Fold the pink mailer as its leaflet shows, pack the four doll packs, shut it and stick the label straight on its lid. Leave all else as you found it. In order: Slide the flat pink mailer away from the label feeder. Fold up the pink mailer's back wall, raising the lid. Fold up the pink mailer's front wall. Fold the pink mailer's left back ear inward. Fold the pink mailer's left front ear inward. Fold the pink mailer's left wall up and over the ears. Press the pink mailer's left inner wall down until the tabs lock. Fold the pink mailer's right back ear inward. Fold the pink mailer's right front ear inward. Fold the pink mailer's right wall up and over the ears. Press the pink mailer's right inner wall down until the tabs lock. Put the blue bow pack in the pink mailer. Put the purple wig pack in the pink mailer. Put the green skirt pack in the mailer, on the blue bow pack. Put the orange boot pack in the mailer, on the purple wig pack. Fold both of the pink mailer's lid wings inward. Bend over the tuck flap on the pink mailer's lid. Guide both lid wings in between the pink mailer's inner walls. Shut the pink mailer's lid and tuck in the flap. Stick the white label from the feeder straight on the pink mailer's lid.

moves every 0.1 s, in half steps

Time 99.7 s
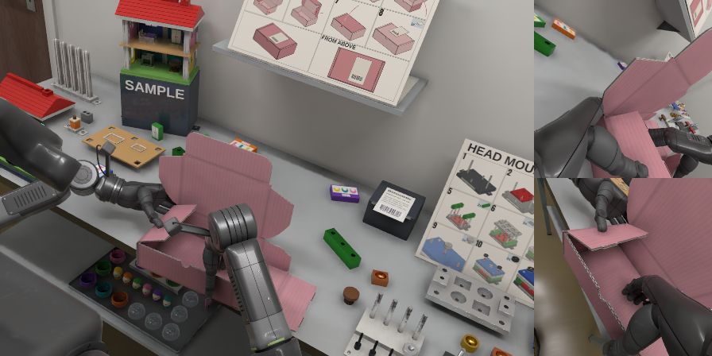C536 R496694426494599484492515598081t516496624i520595625m504590624r488589622l473589609e535683351 L474682455574522436439482423096t523507624i521393624m504394625r487393622l472397603e361685422

L515506516520508494500t490501499
L518500528520508496500t489499500
L518496533520508496500t488497500i500501500
L519494534519508498500t488496500
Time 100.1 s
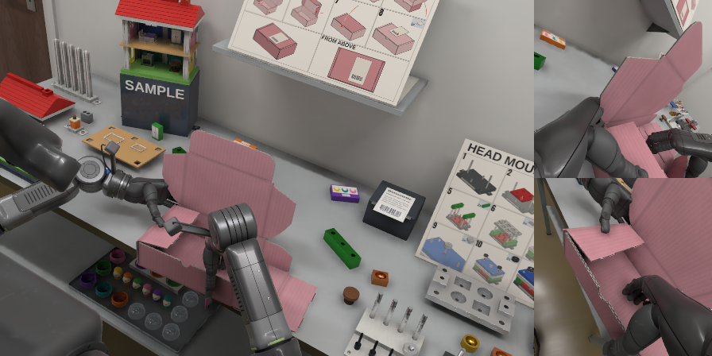C536 R496694426495599484492515599081t515496624i520596625m503590624r488589622l473589609e534683351 L476683459572526435434493425096t520512622i521394624m504394625r487393622l472398604e367686423

L518496533519506498500t488494500
L507508523513504500500t488495500
L496518514t488495500
L495518506t487495500
